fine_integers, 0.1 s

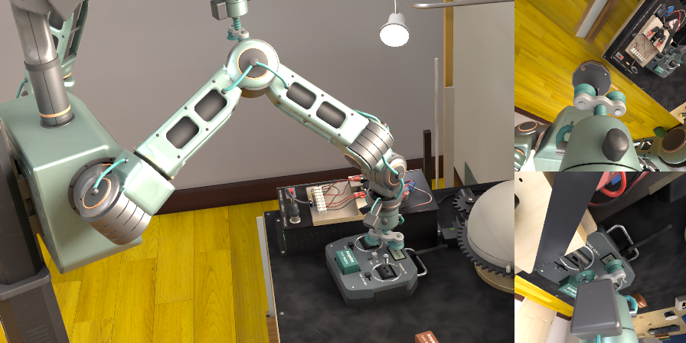R 568 -357 858, -1 0 -100, 80 -60 -1, 40. L 458 0 1230, 0 0 -100, 0 -100 0, 40. Camera -209 -1548 1925, 34 79 -52, 88 -46 -11
56762,-35690,85803,-28076,-14000,126,4000,45835,-1,122985,31384,0,16,4000

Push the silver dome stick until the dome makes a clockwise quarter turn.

56754,-35604,85588,-28074,-14102,92,4000,45871,-220,122985,31406,12,16,4000
